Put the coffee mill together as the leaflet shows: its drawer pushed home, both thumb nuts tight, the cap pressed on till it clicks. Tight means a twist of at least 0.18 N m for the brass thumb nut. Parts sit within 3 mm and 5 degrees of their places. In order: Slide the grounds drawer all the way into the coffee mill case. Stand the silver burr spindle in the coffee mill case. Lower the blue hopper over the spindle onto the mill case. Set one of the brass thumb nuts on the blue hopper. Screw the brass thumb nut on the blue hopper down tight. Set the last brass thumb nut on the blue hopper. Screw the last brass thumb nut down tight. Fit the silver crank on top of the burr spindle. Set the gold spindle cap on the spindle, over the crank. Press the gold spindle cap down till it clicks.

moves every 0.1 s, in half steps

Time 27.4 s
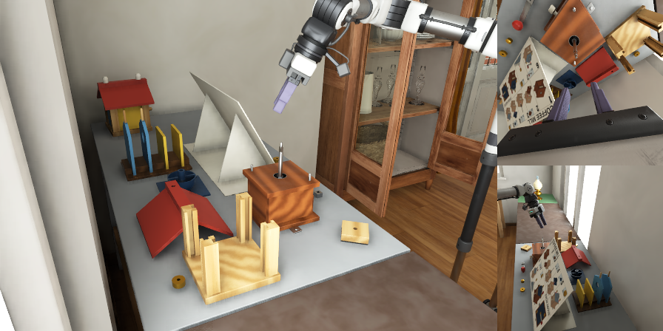C525 R512565463456590504489500401040e593517533

B545498489
B554497487
B561497485
B566496483
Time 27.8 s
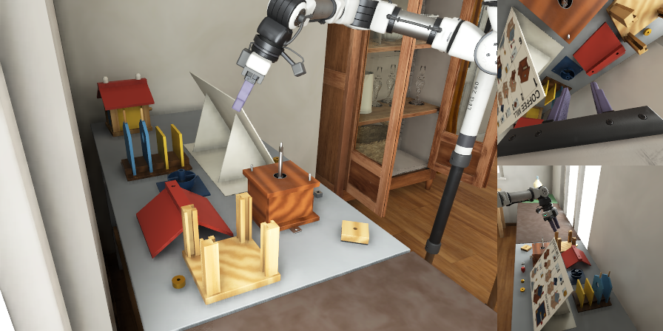C525 R488565467456590506486500401040e573517534

B568496482
B569496482
B569497483
B566497484
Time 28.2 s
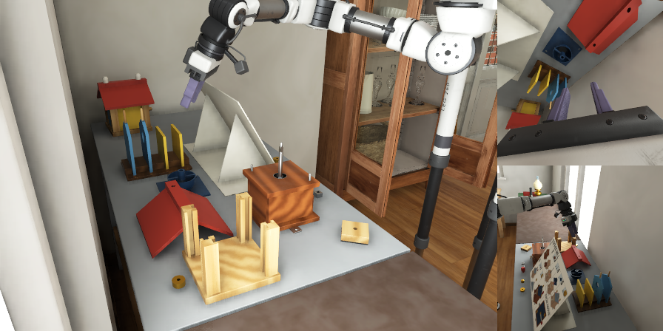C525 R458565475457590508481500402040e547517538

B561497485
B554497486
B545497488
B535498491
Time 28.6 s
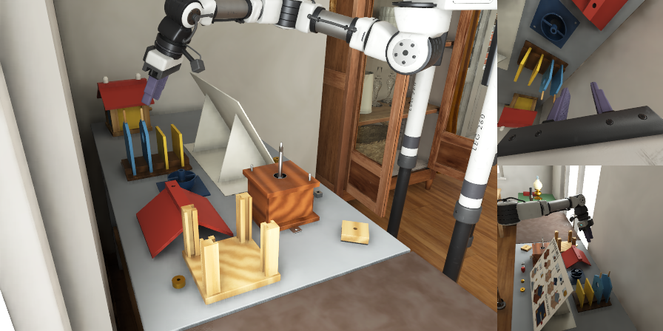C525 R436566482457590510477500403040e525517541

B524499494
B512500497
hold
hold
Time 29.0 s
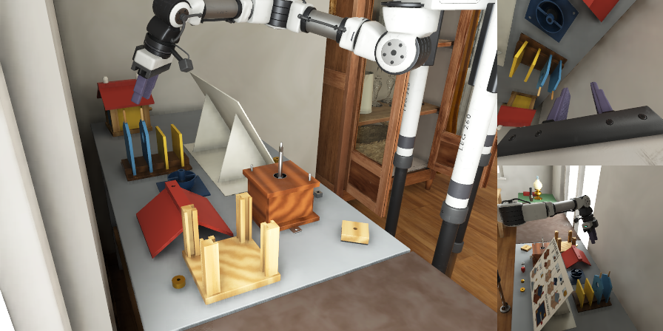C525 R431565484457590510476500403040e519517543

hold
hold
hold
hold
R502502500
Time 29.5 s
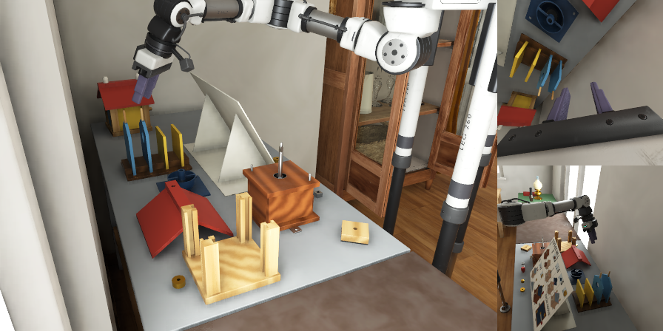C525 R431565484457590510476500403040e520517543

R510522505496508496500
R521548510489516491500
R534578517484526483500
R542602520480534480500
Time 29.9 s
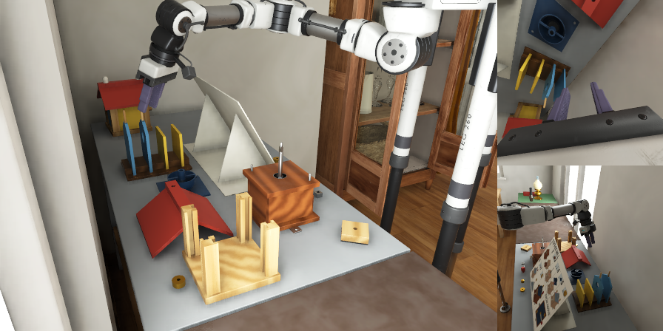C525 R435574486463593509466495406040e520521545

R552620523480540474500
R556626525481544468500
R554616523483542465500
R548602522487536467500
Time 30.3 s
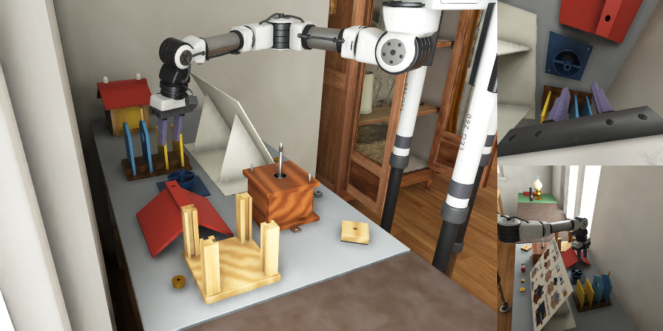C525 R446599490486599503439494421040e522534549

R538576517492528475500
R525552510494520482500
R512526505
hold
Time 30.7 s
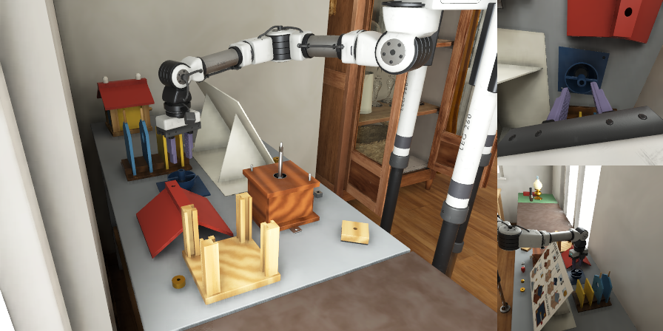C525 R452611493500600500427500432040e522541549

hold
hold
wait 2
Re496482496
Re494458497
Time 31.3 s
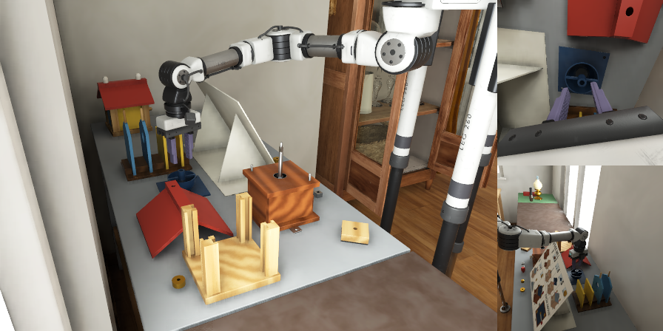C525 R452611493500600500427500431040e522540549

Re491444491
R500500500e493440489
R498498500e493444487
hold
